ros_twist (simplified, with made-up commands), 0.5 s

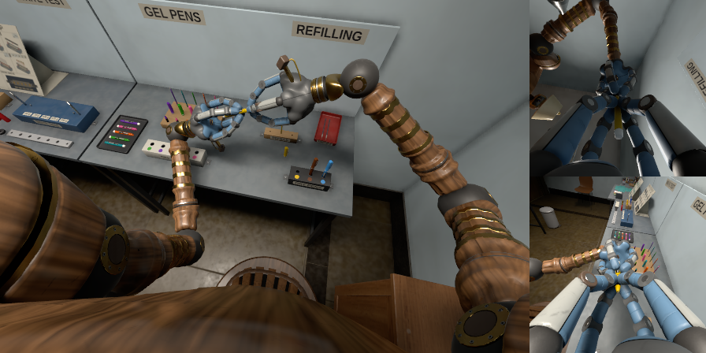R 559 147 322, -1 88 -48, 81 -27 -52, 5, tips 0 -13 179, 13 0 178, 1 12 179, -12 0 178. L 559 203 292, 4 -87 50, 54 -40 -74, 7, tips 0 13 179, 14 0 179, 0 -14 179, -13 0 179. Camera 100 15 773, 47 10 -88, 22 -98 0

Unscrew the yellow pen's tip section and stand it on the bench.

right_twist: {linear: {x: 0.000, y: -0.002, z: 0.000}, angular: {x: 0.01, y: -1.41, z: 0.77}}
right_gripper: {position: 0.000}
right_thumb: {thumb_x: 0.000, thumb_y: 0.000, thumb_z: 0.000}
right_index: {index_x: 0.002, index_y: 0.001, index_z: 0.001}
right_middle: {middle_x: -0.001, middle_y: 0.002, middle_z: 0.001}
right_ring: {ring_x: 0.000, ring_y: 0.000, ring_z: 0.000}
left_twist: {linear: {x: -0.001, y: 0.000, z: 0.001}, angular: {x: 0.00, y: 1.40, z: -0.77}}
left_gripper: {position: 0.000}
left_thumb: {thumb_x: 0.000, thumb_y: -0.002, thumb_z: -0.002}
left_index: {index_x: -0.007, index_y: 0.000, index_z: -0.005}
left_middle: {middle_x: 0.000, middle_y: 0.007, middle_z: -0.005}
left_ring: {ring_x: 0.006, ring_y: 0.002, ring_z: -0.003}
